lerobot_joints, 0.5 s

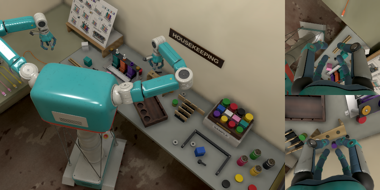R joints 76 92 -66 116 103 -88 51, 390 -389 237, 0 0 -100, 99 -15 0, 25, tips 0 -19 123, 19 0 123, 0 19 123, -19 0 123. L joints 103 88 -88 122 -69 85 106, 369 321 270, -1 -1 -100, 60 80 -1, 35, tips 0 24 123, 24 0 123, 0 -24 123, -24 0 123. Torso joints 429. Base. Camera -728 -468 1545, 55 8 -83, 19 -98 4
{"right_j1.pos": 76.1, "right_j2.pos": 91.7, "right_j3.pos": -65.6, "right_j4.pos": 116.4, "right_j5.pos": 103.3, "right_j6.pos": -88.5, "right_j7.pos": 50.9, "right_grip.pos": 20, "right_thumb_x.pos": 0.0, "right_thumb_y.pos": -19.4, "right_thumb_z.pos": 123.1, "right_index_x.pos": 19.4, "right_index_y.pos": 0.0, "right_index_z.pos": 123.0, "right_middle_x.pos": 0.0, "right_middle_y.pos": 19.0, "right_middle_z.pos": 123.4, "right_ring_x.pos": -18.9, "right_ring_y.pos": 0.0, "right_ring_z.pos": 123.2, "left_j1.pos": 103.4, "left_j2.pos": 87.9, "left_j3.pos": -88.3, "left_j4.pos": 122.4, "left_j5.pos": -68.7, "left_j6.pos": 84.6, "left_j7.pos": 106.3, "left_grip.pos": 28, "left_thumb_x.pos": 0.0, "left_thumb_y.pos": 24.3, "left_thumb_z.pos": 123.2, "left_index_x.pos": 24.1, "left_index_y.pos": 0.0, "left_index_z.pos": 123.2, "left_middle_x.pos": 0.0, "left_middle_y.pos": -24.3, "left_middle_z.pos": 123.3, "left_ring_x.pos": -23.9, "left_ring_y.pos": 0.0, "left_ring_z.pos": 122.8, "t1.pos": 429.1, "forward.pos": 0.0, "left.pos": 0.0, "turn_left.pos": 0.0}

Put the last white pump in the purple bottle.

{"right_j1.pos": 67.0, "right_j2.pos": 102.7, "right_j3.pos": -68.1, "right_j4.pos": 117.4, "right_j5.pos": 101.7, "right_j6.pos": -79.4, "right_j7.pos": 45.6, "right_grip.pos": 20, "right_thumb_x.pos": 0.0, "right_thumb_y.pos": -19.0, "right_thumb_z.pos": 123.1, "right_index_x.pos": 19.0, "right_index_y.pos": 0.0, "right_index_z.pos": 122.9, "right_middle_x.pos": 0.0, "right_middle_y.pos": 18.4, "right_middle_z.pos": 123.4, "right_ring_x.pos": -18.8, "right_ring_y.pos": 0.0, "right_ring_z.pos": 123.6, "left_j1.pos": 103.4, "left_j2.pos": 87.9, "left_j3.pos": -88.3, "left_j4.pos": 122.5, "left_j5.pos": -68.7, "left_j6.pos": 84.6, "left_j7.pos": 106.3, "left_grip.pos": 28, "left_thumb_x.pos": 0.0, "left_thumb_y.pos": 24.4, "left_thumb_z.pos": 123.2, "left_index_x.pos": 24.2, "left_index_y.pos": 0.0, "left_index_z.pos": 123.2, "left_middle_x.pos": 0.0, "left_middle_y.pos": -24.4, "left_middle_z.pos": 123.2, "left_ring_x.pos": -24.0, "left_ring_y.pos": 0.0, "left_ring_z.pos": 122.8, "t1.pos": 429.1, "forward.pos": -0.2, "left.pos": 0.0, "turn_left.pos": 0.0}
